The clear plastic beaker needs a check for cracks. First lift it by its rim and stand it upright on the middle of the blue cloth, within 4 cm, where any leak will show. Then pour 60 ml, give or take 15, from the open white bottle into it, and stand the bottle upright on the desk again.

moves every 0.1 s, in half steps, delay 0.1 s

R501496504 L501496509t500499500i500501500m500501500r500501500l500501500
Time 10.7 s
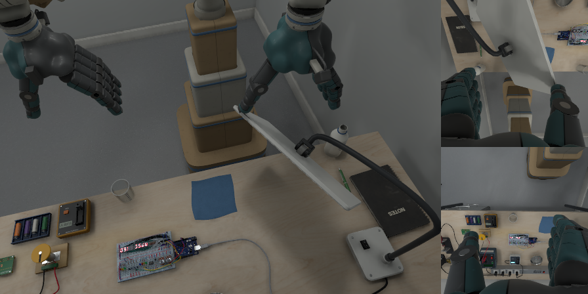C556 R406615366500600500597500524157t500404681i543593684m514593684r486593684l457593684e386579442 L528615364500600500403500477156t500597680i543407683m514407683r486407683l457407683e536558448

Rt500506500i500494500m500494500r500494500l500494500 L504492512t500494500i500506500m500506500r500506500l500506500
R501496502497500500500t500511500i500489500m500489500r500489500l500489500 L510484517t500488500i500512500m500512500r500512500l500512500
R503494500494500499500t500511500i500489500m500489500r500489500l500489500 L523478523495502503500t500488500i500512500m500512500r500512500l500512500
R503494500492500499500t500510499i500489500m500489500r500489500l500489500 L539474531490506507500t500489500i500511500m500511500r500511500l500511500
R504492499490500497500t500509499i500489500m500489500r500489500l500489500 L552484539484510512500t500490500i500511500m500511500r500511500l500511500
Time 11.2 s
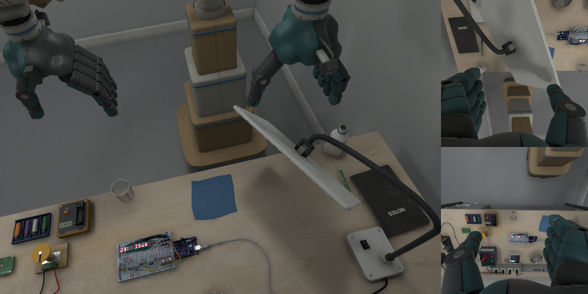C556 R406615366501600498597500524143t500414681i543582684m514582684r486582684l457582684e385579443 L531612367499600497402498478142t500586681i543418684m514418684r486418684l457418684e538562450

R504492499490500497500t500510499i500489499m500489499r500489499l500489499 L562496542477516516500t500490500i500511500m500511500r500511500l500511500
R503492498489500498500t500510499i500490499m500490499r500490499l500490499 L569508544471520518500t500490500i500511500m500511500r500511500l500511500
R502494496489500498500t500510500i500489500m500489500r500489500l500489500 L580518551461522518500t500491499i500511500m500511500r500511500l500511500
R499494496489500498500t500511500i500495500m500495500r500495500l500495500 L587524560451524518500t500491499i500511500m500511500r500511500l500511500
R500494497488500497500t500510500i500495500m500495500r500495500l500495500 L589526569446526517500t500491499i500511500m500511500r500511500l500511500
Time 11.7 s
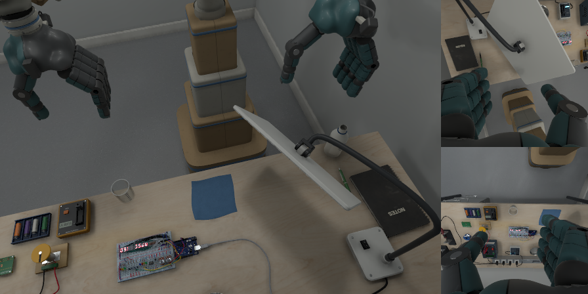C556 R407614364503599488597500524114t500427681i543567684m514567684r486567684l457567684e382581446 L549613378482594470402481499113t500573681i543434684m514434684r486434684l457434684e556586469

R502494496488502497500t500504500i500496500m500496500r500496500l500496500 L587526573442526515500t500490500i500511500m500511500r500511500l500511500
R502494496488502497500t500504500i500496500m500496500r500496500l500496500 L583524578440522513500t500489500i500504500m500504500r500504500l500504500
R501494494488500497500t500502500i500499500m500499500r500499500l500499500 L580522581440518513500t500490500i500504500m500504500r500504500l500504500
R499494496489500498500t500508500i500497500m500497500r500497500l500497500 L578518582442512512500t500495500
R501494494489500498500t500501500i500499500m500499500r500499500l500499500 L578516585443506509500t500499500
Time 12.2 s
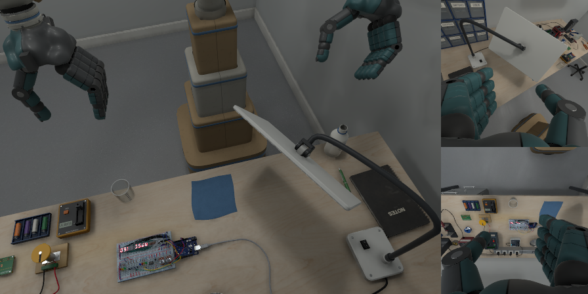C556 R407614362506597477597500523103t500433681i543562684m514562684r486562684l457562684e378582450 L571620397461563433408478532090t500560681i543444684m514444684r486444684l457444684e586601517

R501496494488500497500t500505500i500497500m500497500r500497500l500497500 L575512584446500504500t500499500i500500499m500500499r500500499l500500499
R501496494488500497500t500499500i500499500m500499500r500499500l500499500 L570510580453494499500t500492500i500503500m500503500r500503500l500503500
R500496493488500497500i500501500m500501500r500501500l500501500 L561508575459490497500t500498500i500501500m500501500r500501500l500501500
R498496494486500498500t500499500i500501500m500501500r500501500l500501500 L553508568464488498500t500496500i500502500m500502500r500502500l500502500
R498496497489500498500 L549506561472484498500t500501500i500499500m500499500r500499500l500499500
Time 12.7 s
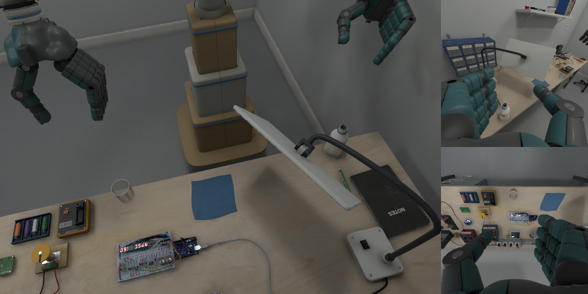C556 R407613360508594467597500523099t500436681i543561684m514561684r486561684l457561684e375583453 L588622418461528412408493538084t500557681i543447684m514447684r486447684l457447684e595593555

R499496496492500499500 L542502551476484497500
R500496497493500497500 L531502537483488497500
R500498500494500499500 L521502522489492498500
L510500510
L503498505498496501500
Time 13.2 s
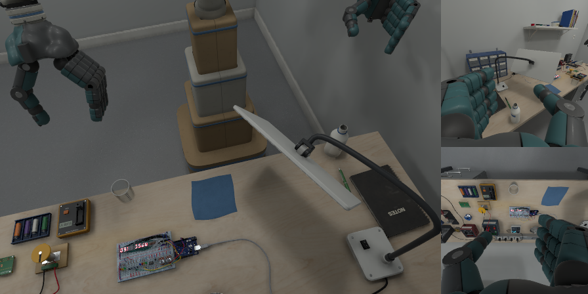C556 R408613358509591460597500523099t500436681i543561684m514561684r486561684l457561684e373584456 L597623428470514405405500530085t500557681i543446684m514446684r486446684l457446684e592591567

hold
hold
hold
hold
R498494504 L498496504
R496494505
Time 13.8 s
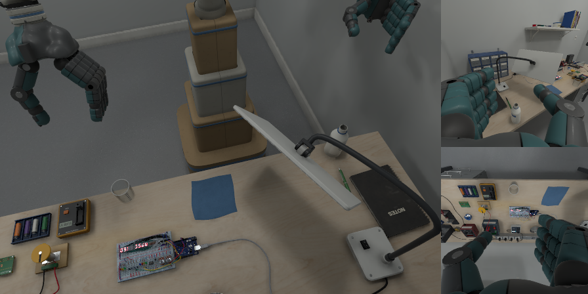C556 R408613358509591460597500523099t500436681i543561684m514561684r486561684l457561684e373584456 L597623428472513405404500529085t500557681i543446684m514446684r486446684l457446684e592591568

L498496504
hold
R500496503 L500496503
hold
R500498503
R498504501e507506495 L500502503e503508493
R498512501e505516494 L500512503e503518493
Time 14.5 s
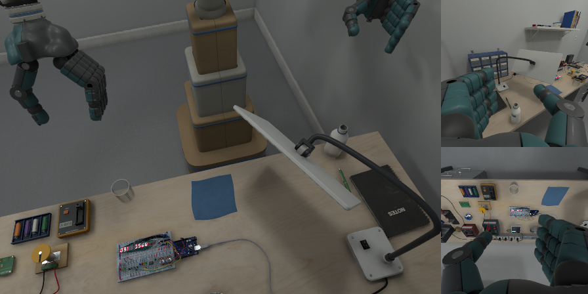C556 R407613359509591460597500523099t500436681i543561684m514561684r486561684l457561684e373584457 L597623428472513405404500529085t500557681i543446684m514446684r486446684l457446684e592591568

R500520503e505524494 L500522503e501528494
R500528503e505532494 L500528503e501534494
R500536503e507538495 L500534503e500540493
R498544504e508544497 L500542503e499546491
R498546504e508546497 L498546501e496550491
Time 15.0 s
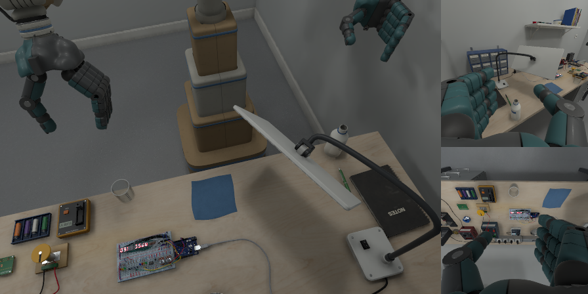C556 R407623359509591460597500523099t500436681i543561684m514561684r486561684l457561684e373594457 L597633428471513405404500529085t500557681i543446684m514446684r486446684l457446684e592601568

R498544501e507544495 L500544503e499548491
R498540501e507544495 L500542503e500546493
R500538503e507542495 L500540503e501544494
R500538503e507542495 L500538503e501544494
R498538501e507542495 L500538503e501544494
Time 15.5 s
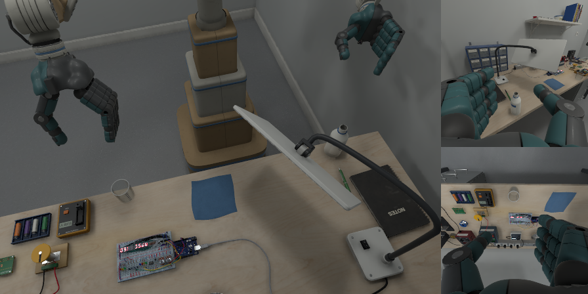C556 R407635359509591460597500523099t500436681i543561684m514561684r486561684l457561684e373606457 L597646428472513405404500529085t500557681i543446684m514446684r486446684l457446684e591613567

R497536502e505540494 L500536503e503542493
R498538504e505540494 L500536503e501542494
R500538503e507542495 L500536503e501542494
R500536503e505540494 L500536503e501542494
R498536501e505540494 L500538503e501542494
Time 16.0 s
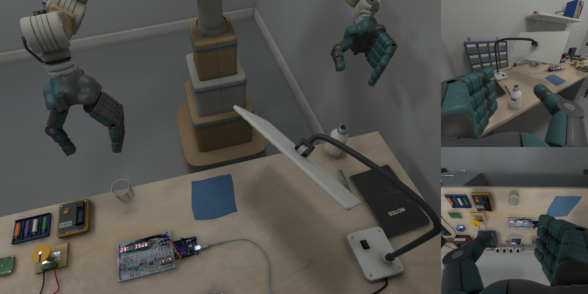C556 R407645359509591460597500523099t500436681i543561684m514561684r486561684l457561684e373615457 L597656429472513405404500529085t500557681i543446684m514446684r486446684l457446684e591622567

R498536501e505540494 L500538503e501542494
R500538503e507542495 L498538501e500544493
R500536503e505542494 L498536501e501542494
R500538503e505542494 L500538503e501542494
R500538503e505542494 L500538503e501542494
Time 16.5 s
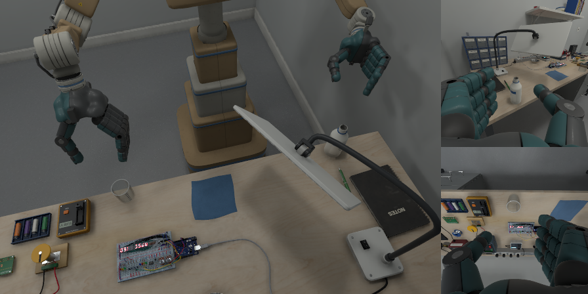C556 R407658359509591460597500523099t500436681i543561684m514561684r486561684l457561684e373628457 L597668428472513405404500529085t500557681i543446684m514446684r486446684l457446684e591635567

R500540503e504542495 L500540503e501542494
R498538501e504540495 L500538503e501542494
R498536501e504540495 L500536503e504540495
R500536503e504540495 L498536501e504540495
R500536503e504540495 L498536501e503540493
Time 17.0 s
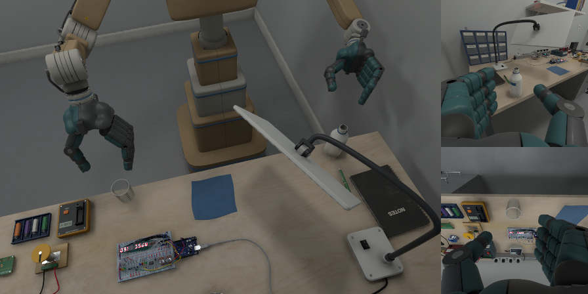C556 R407669359509591460597500523099t500436681i543561684m514561684r486561684l457561684e372639457 L597680429471513405404500529085t500557681i543446684m514446684r486446684l457446684e592646567

R500538503e504540495 L500536503e501540494
R498536501e504540495 L500536503e504540495
R498536501e503540493 L500536503e504540495
R500532503e501538492 L500532503e505538497
R500524503e500534490 L500526503e509534499
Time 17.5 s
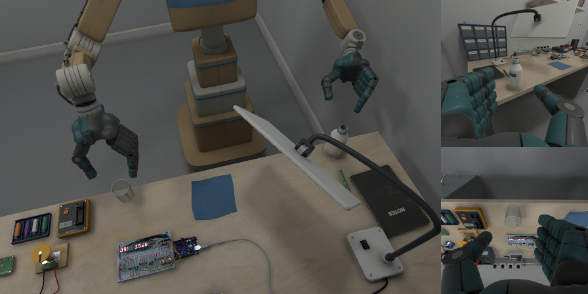C556 R407680359509591460597500523099t500436681i543561684m514561684r486561684l457561684e371650456 L597690429472513405404500529085t500557681i543446684m514446684r486446684l457446684e592656567

R498514501e501524492 L498516501e507524495
R498506501e505512494 L498506501e503512493
hold
hold
R500508497t500504500i500495500m500495500r500495500l500495500
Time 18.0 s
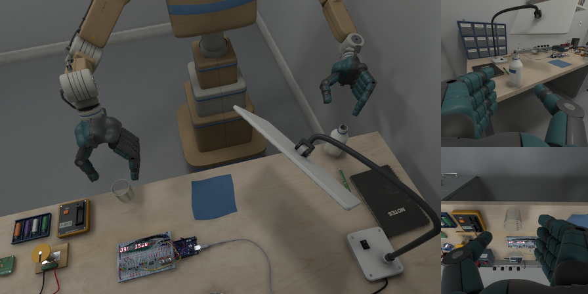C556 R407682359509591460597500523099t500436681i543561684m514561684r486561684l457561684e371653456 L597693429471513405404500529085t500557681i543446684m514446684r486446684l457446684e593659568

R500520490t500509500
R501534484i500495500m500495500r500495500l500495500
R502542482t500504500i500495500m500495500r500495500l500495500
R502546482t500504500i500495500m500495500r500495500l500495500
R502542486t500500499i500499500m500499500r500499500l500499500
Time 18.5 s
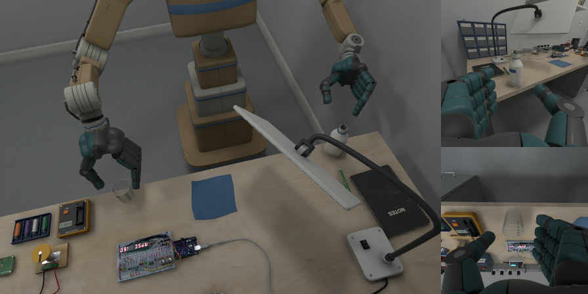C556 R408692354509591461597500523086t500443681i543554684m514554684r486554684l457554684e377657455 L597693428472513405404500529085t500557681i543446684m514446684r486446684l457446684e593659568

R500534493t500506500i500499500m500499500r500499500l500499500
R500526500t500502500i500498500m500498500r500498500l500498500
R498518501t500504500
R498510501t500509499i500495500m500495500r500495500l500495500
R500504500t500500499i500499500m500499500r500499500l500499500
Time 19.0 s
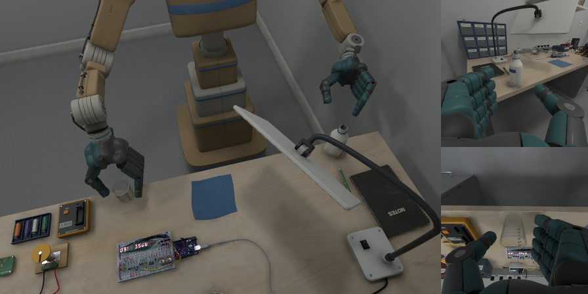C556 R408699352509591460597500523079t500447680i543552684m514552684r486552684l457552684e379660456 L597693429472513405404500529085t500557681i543446684m514446684r486446684l457446684e593659568

Rt500499500
hold
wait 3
Rt500506500i500494500m500494500r500494500l500494500
Rt500512500i500489500m500489500r500489500l500489500
Rt500512500i500488500m500488500r500488500l500488500
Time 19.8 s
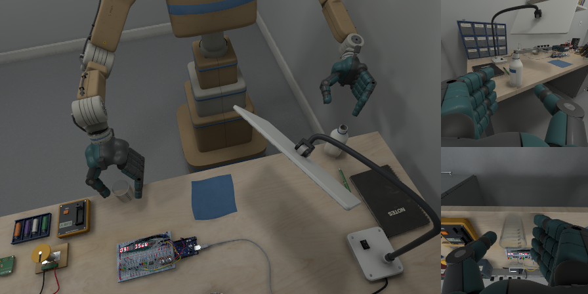C556 R408699352509591460597500523078t500447680i543551684m514551684r486551684l457551684e380660456 L597693429472513405404500529085t500557681i543446684m514446684r486446684l457446684e593659568

Rt500512500i500488500m500488500r500488500l500488500
Rt500501500i500499500m500499500r500499500l500499500
Rt500504500i500498500m500498500r500498500l500498500
Ri500497500m500497500r500497500l500497500
Rt500505500i500495500m500495500r500495500l500495500
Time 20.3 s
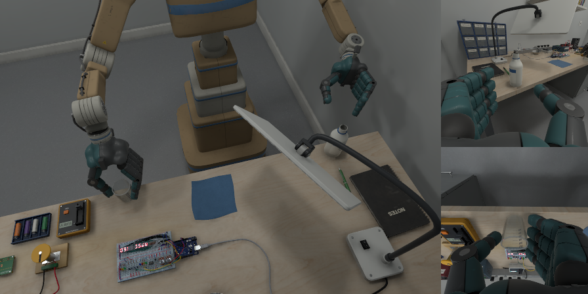C556 R408699352509591460597500523056t500458680i543539684m514539684r486539684l457539684e380660456 L597693429472513405404500529085t500557681i543446684m514446684r486446684l457446684e593659568

Rt500505500i500495500m500495500r500495500l500495500
Rt500501500i500499500m500499500r500499500l500499500
Rt500503499
Rt500505498i500499499m500499499r500499499l500499499
R498492501i500498499m500498499r500498499l500498499
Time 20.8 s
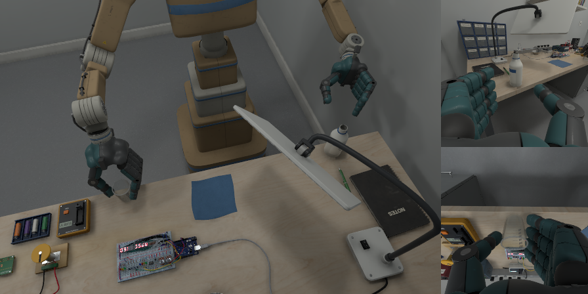C556 R408699352509591460597500523051t500460681i543536684m514536684r486536684l457536684e380660456 L597693429472513405404500529085t500557681i543446684m514446684r486446684l457446684e593659568

R500486503t500505499m500497499
R502474503r500497500
R507462503
R522456499502498499500
R542456497502496499500
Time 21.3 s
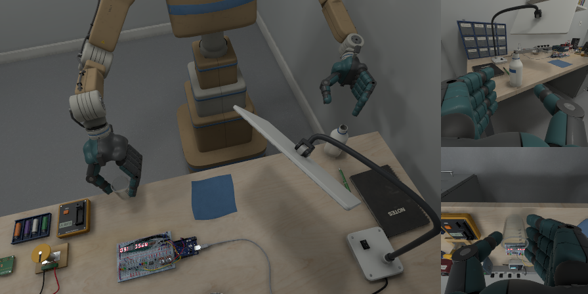C556 R410693352509591460597500523050t500460680i543536683m514536683r486536683l457536683e379659455 L597693429472513405404500529085t500557681i543446684m514446684r486446684l457446684e593659568

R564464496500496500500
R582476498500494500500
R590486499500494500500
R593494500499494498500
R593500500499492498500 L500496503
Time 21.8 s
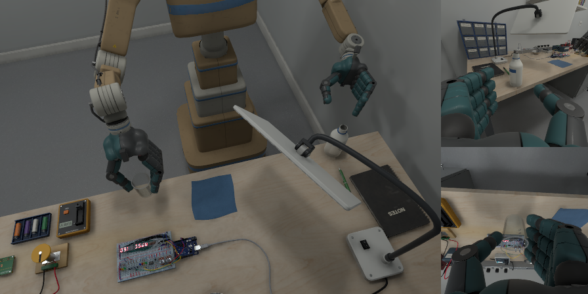C556 R430687351512591461596500528050t500460680i543536683m514536683r486536683l457536683e392660448 L597693428472513405404500529085t500557681i543446684m514446684r486446684l457446684e593659568

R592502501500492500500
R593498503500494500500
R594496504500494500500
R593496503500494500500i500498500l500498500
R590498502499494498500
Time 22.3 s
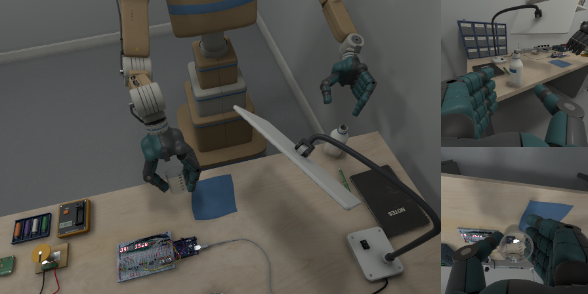C556 R456687351514591462594500534047t500462680i543535683m514535683r486535683l457535683e415664445 L597693429472513405404500529085t500557681i543446684m514446684r486446684l457446684e593659568

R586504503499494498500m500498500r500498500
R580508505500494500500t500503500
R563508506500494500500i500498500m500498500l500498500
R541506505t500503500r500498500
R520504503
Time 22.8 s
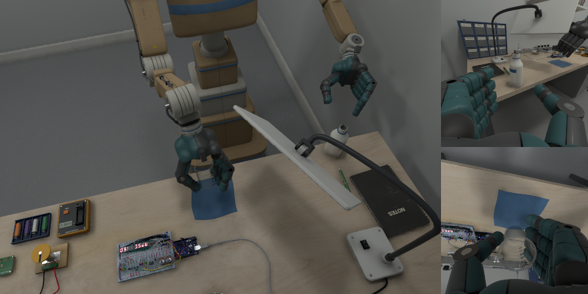C556 R478689351516592463592500539046t500463680i543534683m514534683r486534683l457534683e434663445 L597693429472513405404500529085t500557681i543446684m514446684r486446684l457446684e593659568

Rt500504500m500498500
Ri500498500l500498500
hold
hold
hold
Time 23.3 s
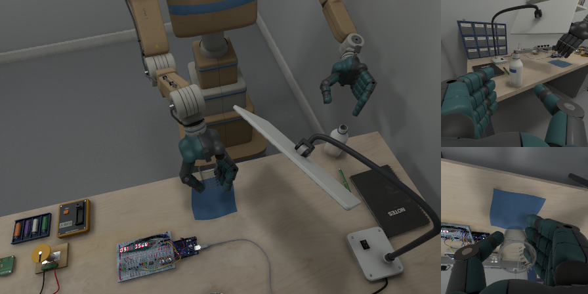C556 R480690351516591463592500539045t500463680i543534684m514534684r486534684l457534684e436663445 L597693429472513405404500529085t500557681i543446684m514446684r486446684l457446684e593659568

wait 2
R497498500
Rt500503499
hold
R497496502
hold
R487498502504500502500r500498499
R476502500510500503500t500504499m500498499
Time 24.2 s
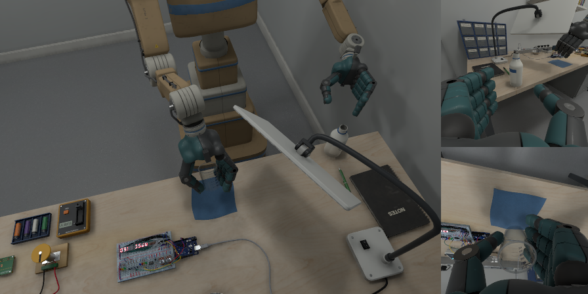C556 R479690351516591463592500539045t500463680i543534684m514534684r486534684l457534684e436663445 L597693429472513405404500529085t500557681i543446684m514446684r486446684l457446684e593659568

R458506500515500504500
R441512500522500507500
R428516500527500507500
R424514500530500508500
R421516503531500510500
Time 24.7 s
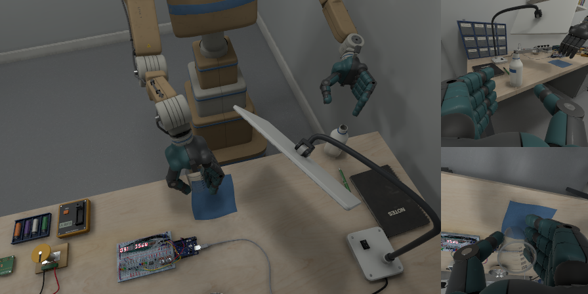C556 R467693351511597479592498539045t500463680i543533684m514533684r486533684l457533684e429657438 L597693429472513405404500529085t500557681i543446684m514446684r486446684l457446684e593659568

R422518501530500511500
R427520501526500509500
R434524503520500508500
R446530504512500506500
R458534503507500503500
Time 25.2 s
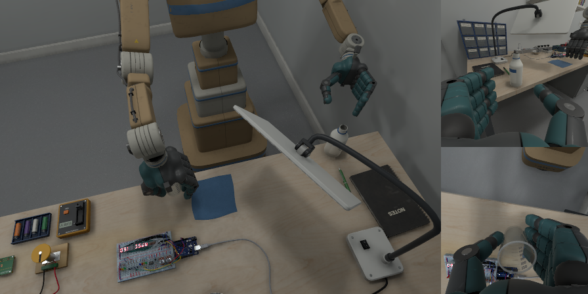C556 R446701352503600506592495538045t500463680i543533684m514533684r486533684l457533684e422645428 L597693428472513405404500529085t500557681i543446684m514446684r486446684l457446684e593659568

R470530502
R480526502
R491520504
R495514503
R496516505
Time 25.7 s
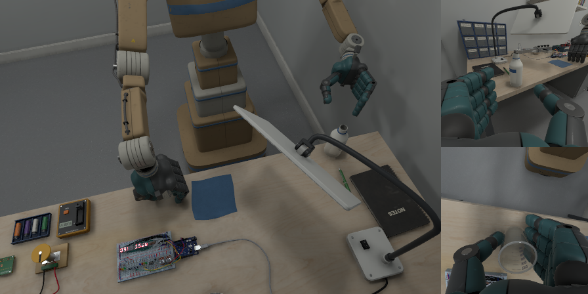C556 R440708352502600508592495538044t500464680i543534684m514534684r486534684l457534684e420645428 L597693429472513405404500529085t500557681i543446684m514446684r486446684l457446684e593659568

R498516504
hold
hold
R498506504t500502500m500498500r500498500
R498496504t500501500i500499500m500499500r500499500l500499500
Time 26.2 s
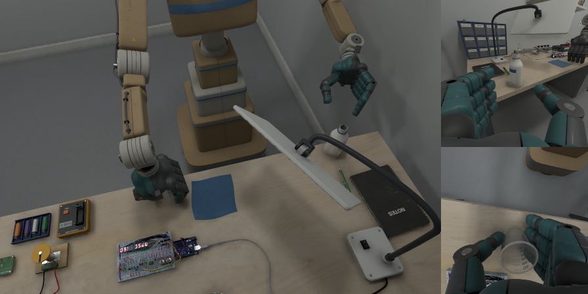C556 R440708352502600507592496538044t500464679i543534684m514534684r486534684l457534684e420645428 L597693429472513405404500529085t500557681i543446684m514446684r486446684l457446684e593660567

Rt500499500i500501500m500501500r500501500l500501500
R499494506t500499500i500501500m500501500r500501500l500501500
R499490506t500498500i500502500m500502500r500502500l500502500
R498486504497500500500t500497500i500503500m500503500r500503500l500503500
R497478502493498497500t500493500i500506500m500507500r500507500l500506500
